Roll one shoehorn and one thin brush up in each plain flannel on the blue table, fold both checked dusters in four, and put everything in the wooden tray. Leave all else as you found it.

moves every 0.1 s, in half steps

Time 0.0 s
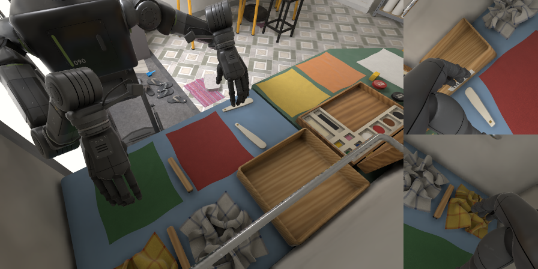C555 R454608299500600500542500409096t515488623i521606624m504606625r487607622l472604602e390616331 L519614376500600500458500591096t515512623i521394624m504394625r487393622l472396602e518613459

R497498501 L497498501
B500504501
B502513505
B503526510
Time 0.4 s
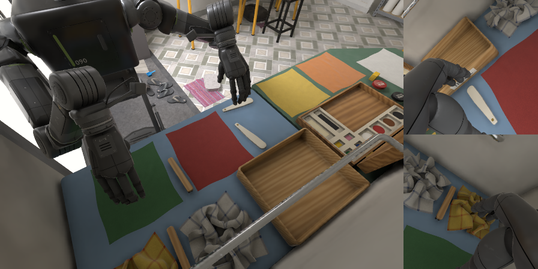C555 R458608300500600500543500410096t515488623i521606624m504606625r487607622l472604602e392616331 L521613378501600500458500591096t515512623i521394624m504394625r487393622l472396602e519613460

B505538515
L509502503 B505546518
B506550520
B506550519
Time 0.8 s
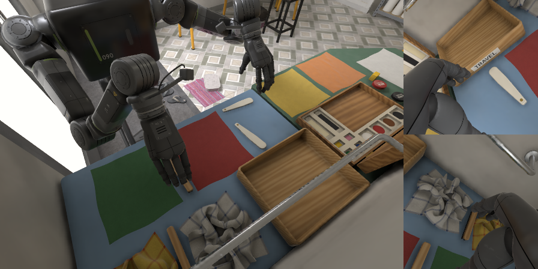C555 R485608311500600500548500412096t515488623i521606624m504606625r487607622l472604602e415616337 L545614392500600500453500588096t515512623i521394624m504394625r487393622l472396602e535613473

B505546518
B504539515
B504529511
B502517507
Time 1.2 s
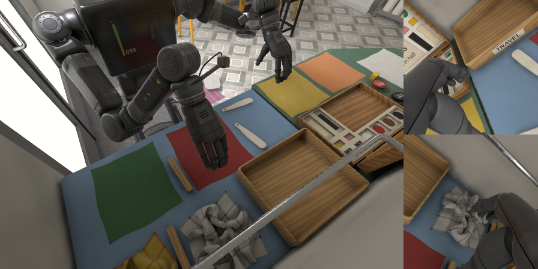C555 R504608319499600500551500414096t515488623i521606624m504606625r487607622l472604602e435616344 L560614403500600500449500586096t515512623i521394624m504394625r487393622l472396602e550612485

hold
hold
hold
hold
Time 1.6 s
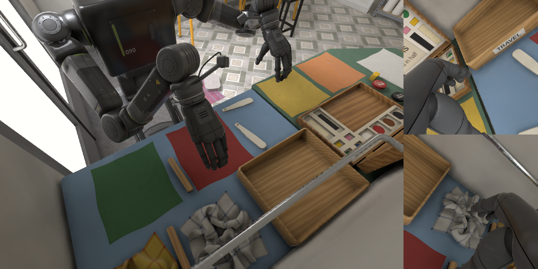C555 R504608319500600500552500414096t515488623i521606624m504606625r487607622l472604602e437616344 L559613403500600500449500586096t515512623i521394624m504394625r487393622l472396602e551612486

hold
hold
R498498499
hold
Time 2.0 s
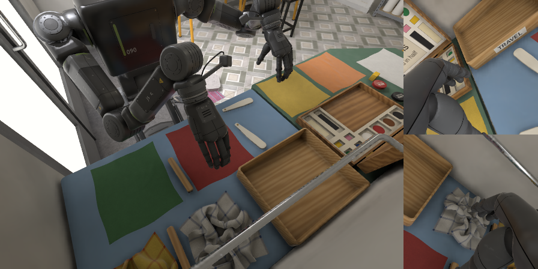C555 R505608320500600500552500414096t515488623i521606624m504606625r487607622l472604602e437616345 L560614404500600500449500586096t515512623i521394624m504394625r487393622l472396602e550613486

hold
hold
R492506491497490501500t500501501i500499501m500498500r500498500l500499501e482500485 L494506492500508500500t500499500i500501500m500502500r500502500l500501501
R486514478496480501500t500507501i500493501m500493500r500493500l500495503e460500467 L491514482500518500500t500493501i500507501m500507500r500507500l500505503
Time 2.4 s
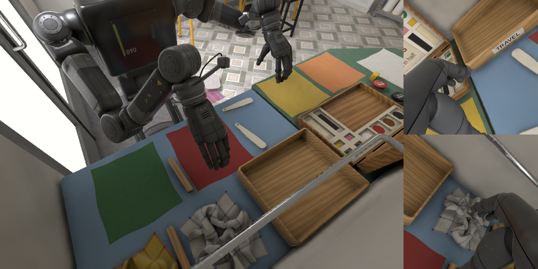C555 R504609319499600499554500416096t515488623i521605624m504606625r487606622l472604602e436616344 L560614403500600500450500587096t515512623i521395624m504394625r487393622l472396602e550613486

R478520465493472502500t500511501i500488501m500488500r500488500l500492504e438500453 L489520471500528500500t500489501i500512501m500512500r500512500l500508504
R476524460491466501500t500515501i500486501m500488500r500488500l500492504e425496449 L486524466500534500500t500485501i500514501m500512500r500512500l500508504
R474526457491462501500t500513500i500488500m500488500r500488500l501492504e416490448 L485526463500536500500t500487500i500512500m500512500r500512500l501508504
R473528457491460501500t500512500i500489500m500488500r500488500l501493503e416488454 L484528465498536499500t500488500i500511500m500512500r500512500l501507503
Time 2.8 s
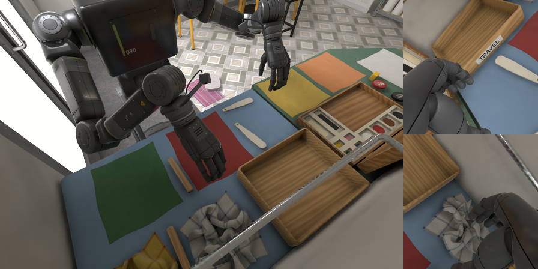C555 R500615310499600492574496433070t515505624i521588626m504591625r488590622l472594607e421615333 L558620395500600500474500597070t515495624i521412626m504410625r488409622l472406607e551614484

R472528459491460501500t500513500i500489500m500488500r500488500l501491502e426494468 L486528466498536499500t500496500i500501500m500502500r500507500l501508502
R474530459491460501500t500513500i500489500m500488500r500488500l500488501e442506484 L486528466500536500500t501482499i500508500m500505500r500506500l500508501
R474530459491462501500t500504500i500499500m500499500r500495500l500492500e456516498 L486526466500536500500t500497500i500503500m500504500l500503500
R473528457491462501500t501515498i500493499m500497499r500495500l499493500 L487528464500536500500t500491500i500505500m500504500l499502500
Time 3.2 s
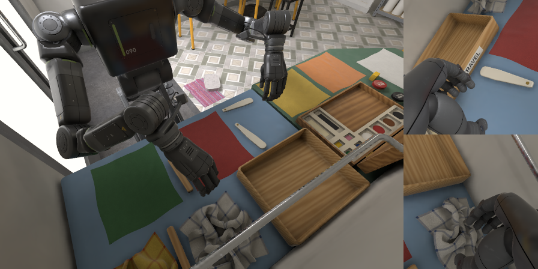C555 R495621301500599486590494457049t515516624i521579626m504580625r488579622l473581609e408616329 L555626388500600500500500600052t516484624i521418626m504416625r488417622l473414609e552615480

R473528457490462503500t500501500i500496500m500496500r500497500l500499500 L487528464498536499500t499505500i500501500m500503500
R473528457490462503500t500502500m500495500r500496500l500496500 L484526465498536499500i500500499
R472528459490462503500m500496500r500498500 L484526465500536500500i500499500l500501500
R472528459491462501500t500510498i500495499 L484526465500536500500i500499500
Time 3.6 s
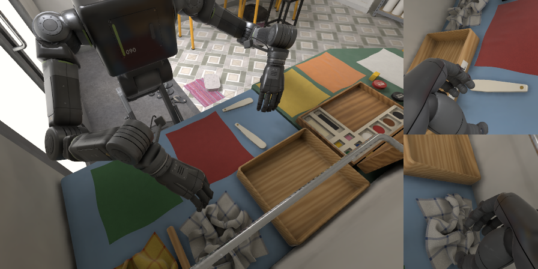C555 R490627292503598479598494484040t515520624i521574626m504576625r488575622l473577609e400616327 L553633380500600500527500596055t515488624i521418625m504418625r488417622l472416609e552617472

R473528457491462501500t500499500i500500499 L486528466500536500500
R473528457491462501500i500501500m500499500 L486528466500534500500
R472528459489462502500 L486526466500534500500
R472528459489460502500 L486526466498536499500
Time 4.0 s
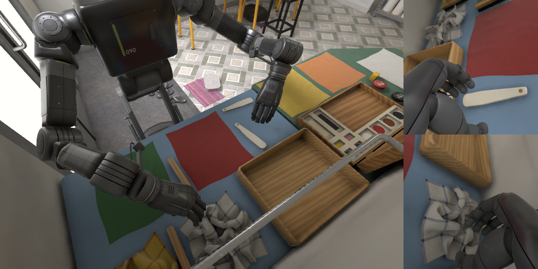C555 R485634282508596474599495512040t515520624i521574625m504574625r488575622l473577609e396615326 L551639373500600500550500586055t515488624i521418625m504418625r488417622l472416609e553620463

R472528459490460503500 L486526468498536499500
R474526457491462501500 L484526467500536500500
R475524462491464501500 L488524468500532500500
R478524467491468501500 L489522471500530500500
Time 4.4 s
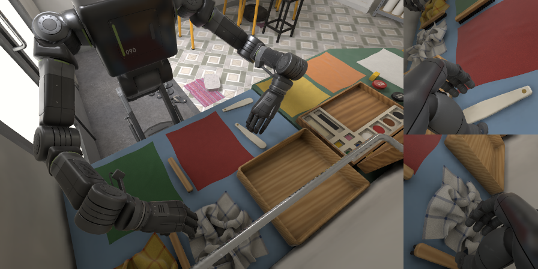C555 R480640273514595471593498538040t515519624i521575625m504574625r488575622l473577609e396612325 L548645366500600500570500572055t515488624i521418625m504418625r488417622l472416609e552622452

R481518475493476502500 L490516480500524500500
R488510481495482502500 L493510485500516500500
R492504491497490501500 L496504492500508500500
hold
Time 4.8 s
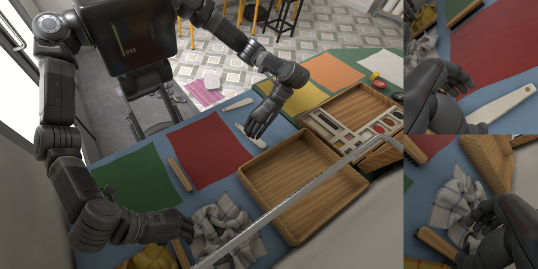C555 R478642270516594470588500548040t515519624i521575625m504574625r488575622l473577609e398609324 L547647363500600500577500564055t515488624i521418625m504418625r488417622l472416609e551622446

hold
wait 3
R497496501 L499496504
hold
hold
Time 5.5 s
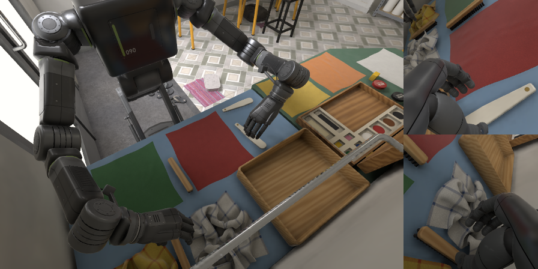C555 R478642270516594470588500548040t515519624i521575625m504574625r488575622l473577609e398609324 L547647363500600500577500564055t515488624i521418625m504418625r488417622l472416609e551622446

R497498501
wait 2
R499506496 L498506499
R502518488 L498516499
R506528483500498500500 L498528499
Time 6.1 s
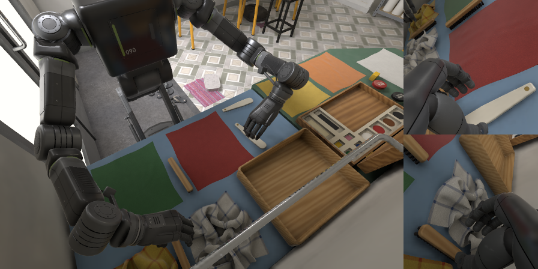C555 R478644268516594470588500548040t515519624i521575625m504574625r488575622l473577609e399609324 L547649363500600500577500564055t515488624i521418625m504418625r488417622l472416609e551623446

R508534484 L500532500
R508538484 L500534500
R507538486498500499500 L498534499
R504536489 L497532501
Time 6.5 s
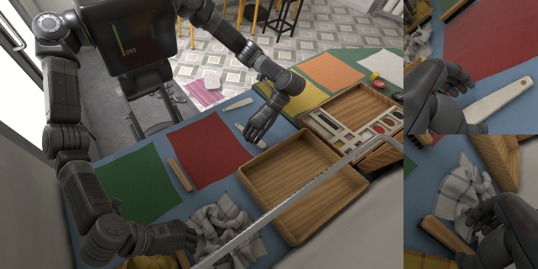C555 R480652265516594471587500548040t515519624i521575625m504574625r488575622l473577609e405608324 L548656363500600501577500564055t515488624i521418625m504418625r488417622l472416609e549625447

R503532491 L497526501
R503526492 L497520501
R503518497 L497514501
R500508500 L497506501
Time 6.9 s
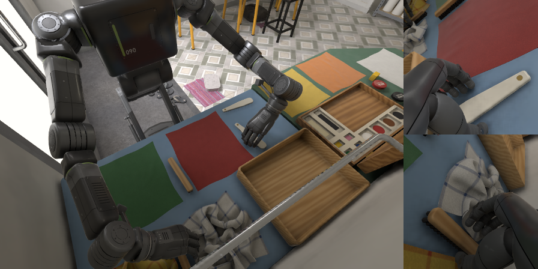C555 R481658263517594470587500549040t515519624i521575625m504574625r488575622l473577609e409608325 L547661363500600500577500564055t515488624i521418625m504418625r488417622l472416609e548626448

hold
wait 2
Rt500502500i500497500m500498500r500497500l500497500 Lt500497500i500503500m500503500r500503500l500503500
Rt500504500i500495500m500496500r500495500l500495500 Lt500495500i500505500m500505500r500505500l500505500
Rt500504500i500495500m500496500r500495500l500495500 Li500505500r500505500
